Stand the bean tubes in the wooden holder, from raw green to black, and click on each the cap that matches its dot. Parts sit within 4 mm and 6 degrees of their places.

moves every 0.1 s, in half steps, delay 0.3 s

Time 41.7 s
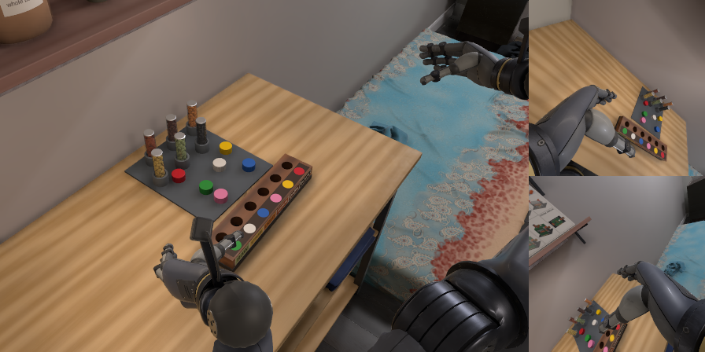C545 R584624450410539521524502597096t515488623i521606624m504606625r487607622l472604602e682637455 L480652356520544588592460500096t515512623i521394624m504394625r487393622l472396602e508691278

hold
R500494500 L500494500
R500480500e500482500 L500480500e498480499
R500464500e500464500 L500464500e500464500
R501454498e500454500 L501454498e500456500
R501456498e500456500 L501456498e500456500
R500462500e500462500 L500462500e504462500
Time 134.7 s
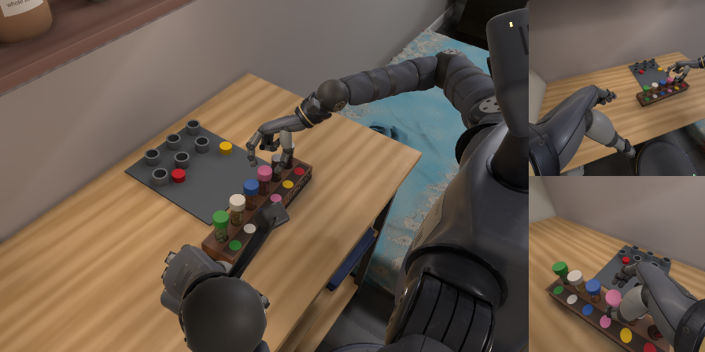C545 R508694445479585451407499538042t515517624i524573625m506575625r490540566l478539560e616650489 L490637331536586537581492442096t515512623i521394624m504394625r487393622l472396602e511650244

Rt499504500i500495500m500495500
Rt500499500i499500500m500495500
Rt500499500m500495500
R500490500t500506499i499497499m500500499
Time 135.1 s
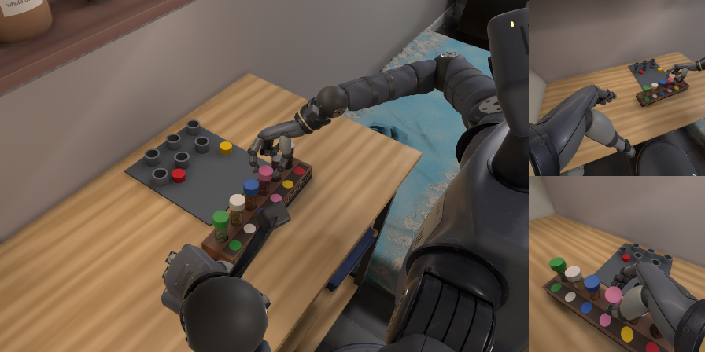C545 R508697445479585451407499538032t515521624i524568626m506569625r490540566l478539560e616652489 L491637332536586537581492442096t515512623i521394624m504394625r487393622l472396602e511650245

R500482500t501511498i500494499m500499499r500500497l501501498
R500486500t501508499i500496499m500500499
Rm500498499r500500497l501500497
Ri499496499r500500497l500500498
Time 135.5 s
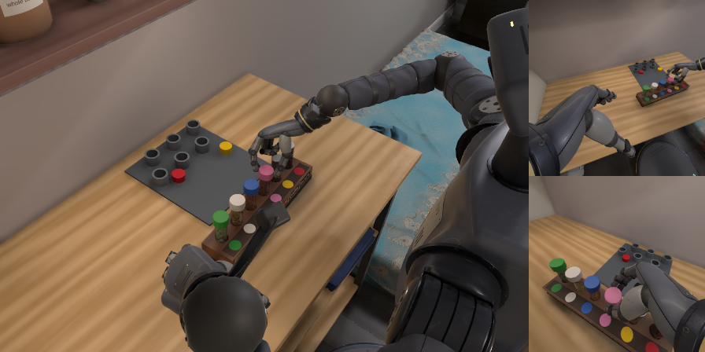C545 R508696445479585451407499538031t515521624i523567625m506567625r490540566l478539560e616652489 L491637332536586537581492442096t515512623i521394624m504394625r487393622l472396602e511650245

Rl500500498
Rt501505500i500497500
R500510500t500502500i500499500m500499500r500500501l501500500
R500518500t500499500i500501500m500501500l500500501
R500514500t500498500i500502500m500503500
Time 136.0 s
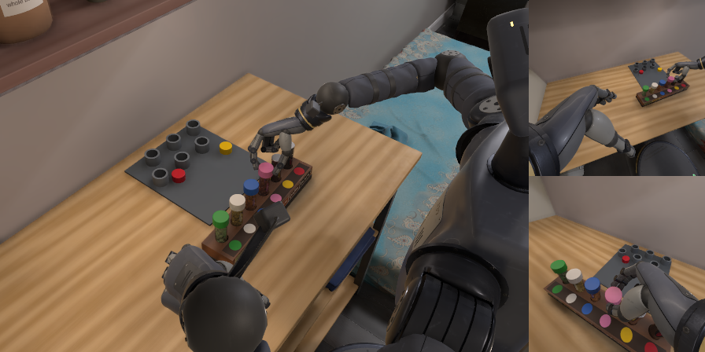C545 R508695445479585451407499538031t515522624i524567625m506568625r490540561l479540556e616651489 L491637332536586537581492442096t515512623i521394624m504394625r487393622l472396602e511650245

Rt500497500i500503500m500504500
Rt500496500i500504500m500505500
R502496501t500496499i500508499m500507500r500500502l500500501
R501478507t500497500i500507500l500500502
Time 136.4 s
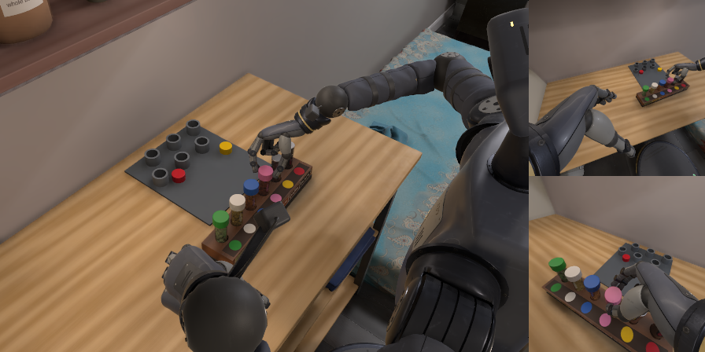C545 R508697445479585451407499538034t515520625i524569626m506569625r491540562l479540556e616652489 L491637332536586537581492442096t515512623i521394624m504394625r487393622l472396602e511650245

R499464519r500500502
R485478546500510500500r500500502l500500502e500482504
R470504572500520500500m500501500
R460524581500528500500
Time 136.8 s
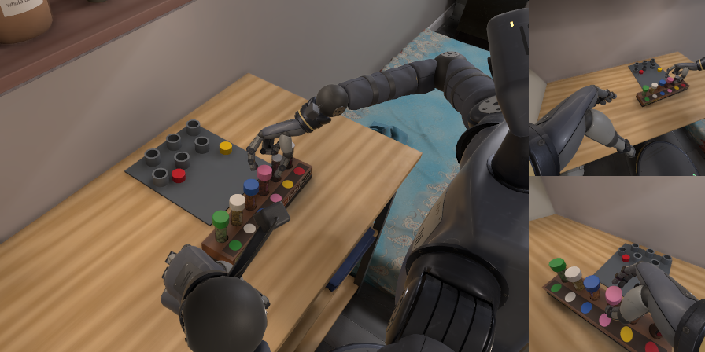C545 R508695446479585451407499538045t515516624i524576625m506576625r491540564l478540557e617651489 L491637332536586537581492442096t515512623i521394624m504394625r487393622l472396602e511650245

R456538579500532500500
R458542575499536502500
R459540572499536502500
R459540572500536500500
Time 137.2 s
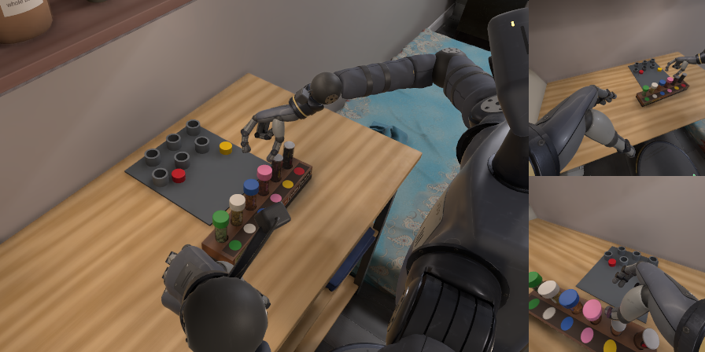C545 R502694459473585454413499549048t515515625i524578626m506578625r491540565l478539559e615650489 L491637332536586537581492442096t515512623i521394624m504394625r487393622l472396602e511650245

R458540574500536500500
R458544575500536500500t500501500e457526489
R456546573499532502500
R465550557500522500500
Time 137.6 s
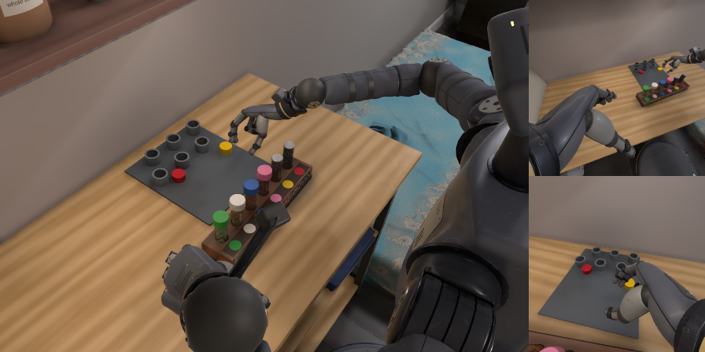C545 R493703475462584461428500570048t515515625i524578626m506578625r491540565l478539559e609656487 L491637332536586537581492442096t515512623i521394624m504394625r487393622l472396602e511650245

R478552536500512500500
R490544520
R498532506
R500518500
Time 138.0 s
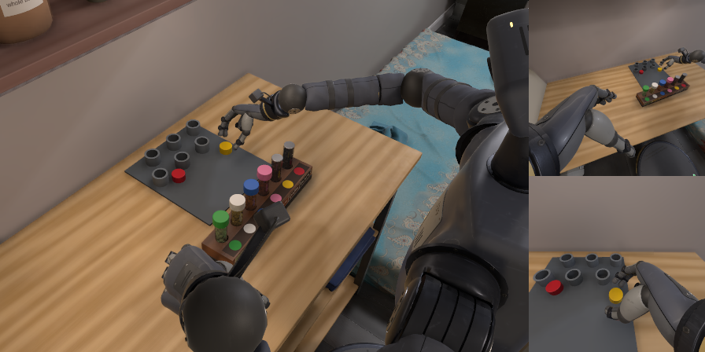C545 R484713490455584470445501584047t515516625i524578626m506578625r491540565l478539559e600662484 L491637332536586537581492442096t515512623i521394624m504394625r487393622l472396602e511650245

hold
hold
hold
Rt500505500i500494500m500495501
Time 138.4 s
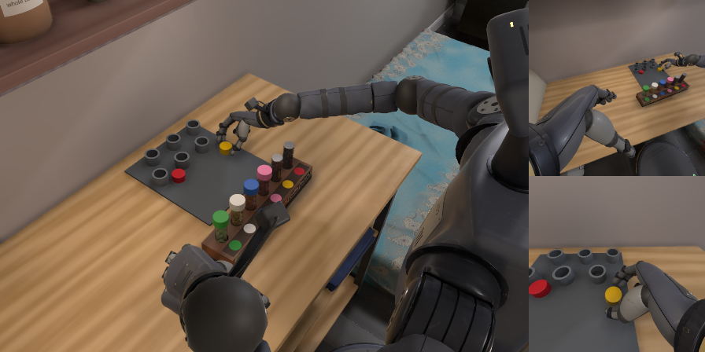C545 R482721493454584471447500585047t515516625i524578626m506578625r491540565l478539559e597665483 L491637332536586537581492442096t515512623i521394624m504394625r487393622l472396602e511650245

R500502500
Rt500505500i500494500m500495500
Rt500505500i500494500m500494500
Rt500505500i500494500m500494500
Rt500505500i500493500m500494500
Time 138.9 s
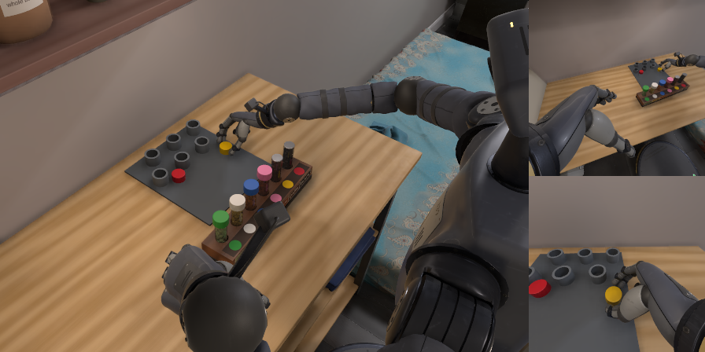C545 R482721493454584471447500585040t515519625i524573626m506574626r491540565l478539559e597666482 L491637332536586537581492442096t515512623i521394624m504394625r487393622l472396602e511650245

Rt500502499i500497499m500498499
R503496499t501508498i499497498m500497498r499500499l501500499
R503480497t501512497i499496498m500496498r500500497l501500497
R508460492500498500500r500500497
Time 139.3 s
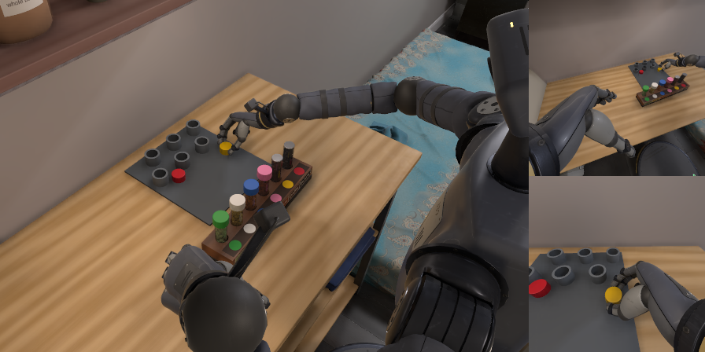C545 R482721493454584471447500585031t515522625i524568626m506569626r491540565l478539559e597666482 L491637332536586537581492442096t515512623i521394624m504394625r487393622l472396602e511650245

R523446477500490500500t501510498i499495499r500500497l501500497
R541440459500480500500r500500497
R550440447500472500500r500500497l500500498e553454522
R554444444500468500500
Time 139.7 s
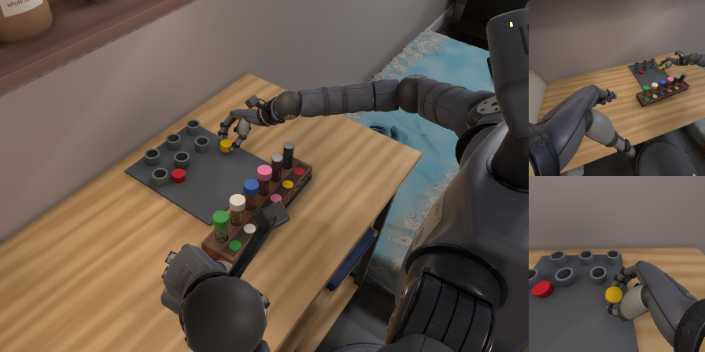C545 R483717492454584471447500585030t515523624i524568625m506568625r490540563l479540557e599664483 L491637332536586537581492442096t515512623i521394624m504394625r487393622l472396602e511650245

R554448444500466500500r500501497l500500498
R553452442500464500500
R553452440500464500500l500501498
R555454441498466499500r499501498
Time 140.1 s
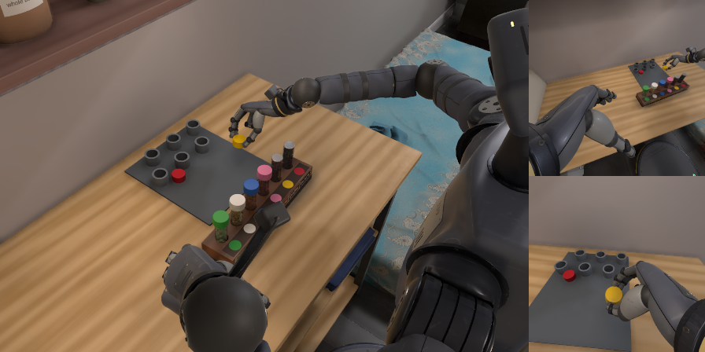C545 R493704482460584463432500574030t515523624i524568625m506568625r490540560l479540554e610656488 L491637332536586537581492442096t515512623i521394624m504394625r487393622l472396602e511650245

R558456440498468499500
R556462439500472500500
R545480449500482500500r500502499l500501499
R533498464498492499500
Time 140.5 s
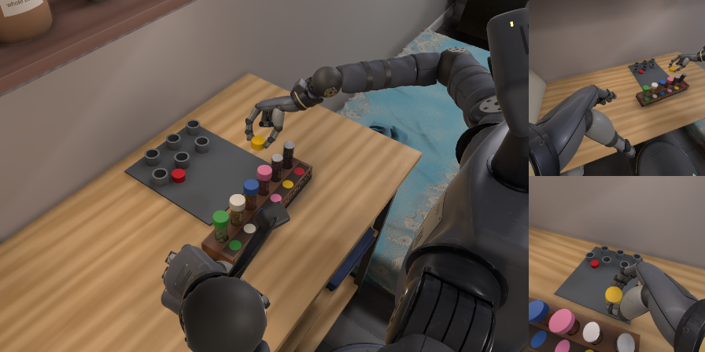C545 R505694469470584455416500555030t515523624i524568625m506568625r490541557l479540552e620648489 L491637332536585537581492442096t515512623i521394624m504394625r487393622l472396602e511650245

R517508481
R505510493
R500508500
hold
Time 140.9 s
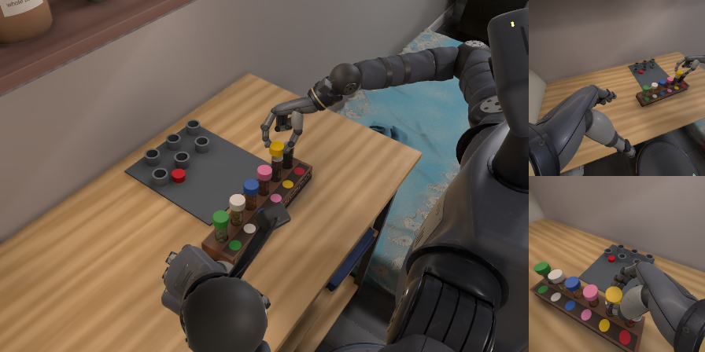C545 R515689458477584451410500543030t515523624i524568625m506568625r490543556l478542551e628644489 L491637331536585537581492442096t515512623i521394624m504394625r487393622l472396602e511650245

hold
hold
R497502501503500499500
R496506500504500500500
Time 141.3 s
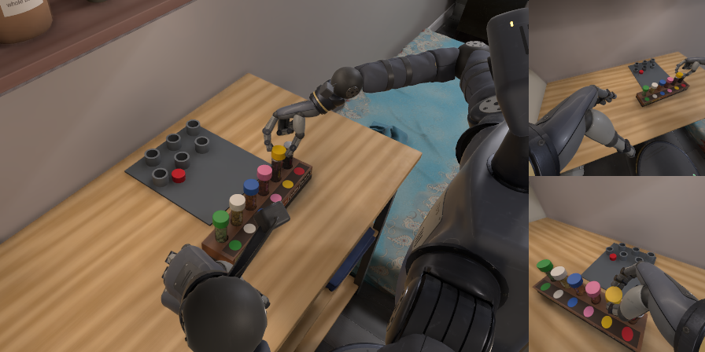C545 R516691457477584451409500543030t515523624i524568625m506568625r490543556l478542551e628644489 L491637332536586537581492442096t515512623i521394624m504394625r487393622l472396602e511650245

R496508500
R498510499
R500512500
R500512500
R500508500
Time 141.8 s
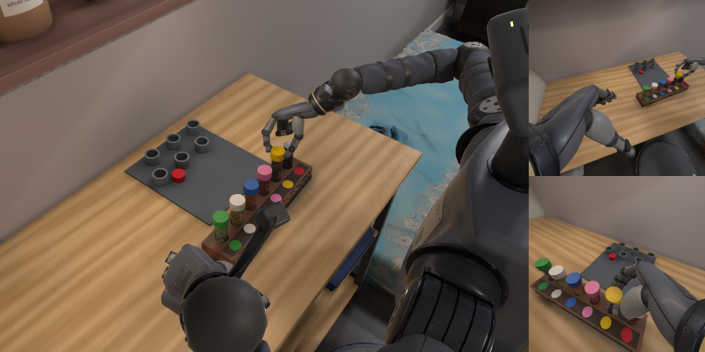C545 R515692458477585452409499542030t515523624i524568625m506568625r490543556l478542551e627645489 L491637332536586537581492442096t515512623i521394624m504394625r487393622l472396602e511650245

hold
hold
hold
R500508500t500505499i500497499m500498499
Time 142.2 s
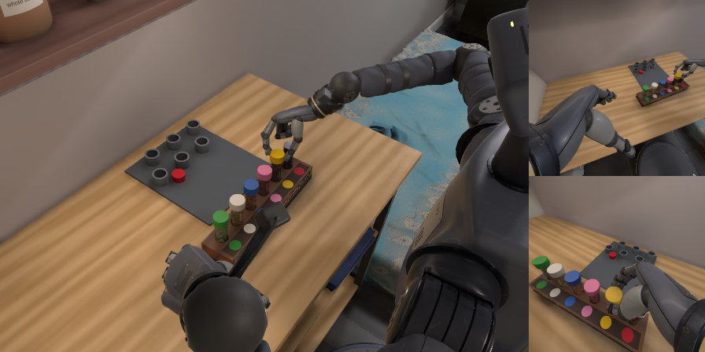C545 R515694457477585452409499542030t515523624i524568625m506568625r490543556l478542551e627646489 L491637332536586537581492442096t515512623i521394624m504394625r487393622l472396602e511650245

R500514500t500499500i500499500m500499500
R500512500t500499500i500502500m500501500
Rt500498500i500503500m500503500
Rt500497500i500504500m500504500
Rt500493500i500508500m500509500r500499502l500499501
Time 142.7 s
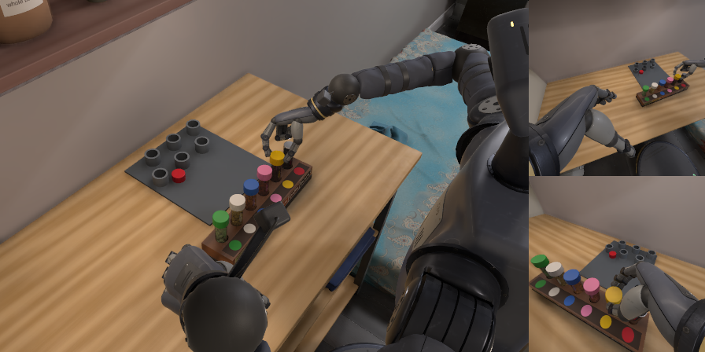C545 R515696457477585452409499542031t515522624i524568625m506569625r490543556l478542551e627646489 L491637332536586537581492442096t515512623i521394624m504394625r487393622l472396602e511650245

R500494500t500489500i500513500m500513500r500497503l500499503
R503486499r500499505
R514472493r500499504l501499505
R527464483
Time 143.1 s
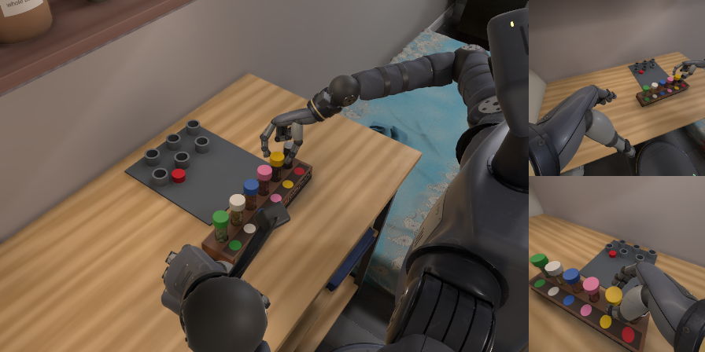C545 R515696457477585452409499543041t515518624i524574625m507574625r490543556l478541551e627647489 L491637332536586537581492442096t515512623i521394624m504394625r487393622l472396602e511650245

R536474476r500500502l500500503
R537494474r500500502l500500502
R525512482r500500502
R509522493r500500502
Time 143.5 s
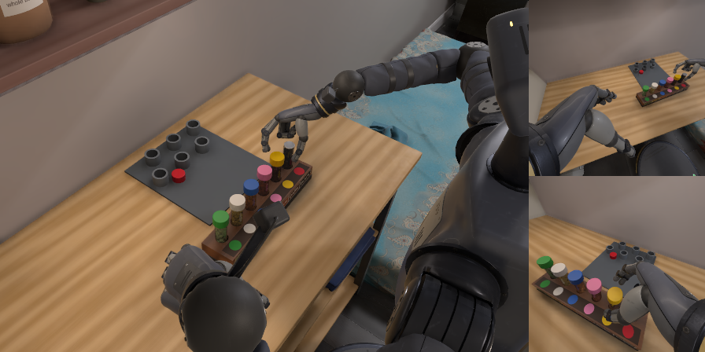C545 R518691456477585452410499543059t515510624i524584625m507584625r490541561l478540557e630644489 L491637332536586537581492442096t515512623i521394624m504394625r487393622l472396602e511650245

R503536499r500500502l501500501
R503552499r500500502e491506501
R504550500l500499501e491508501
Rm496502504
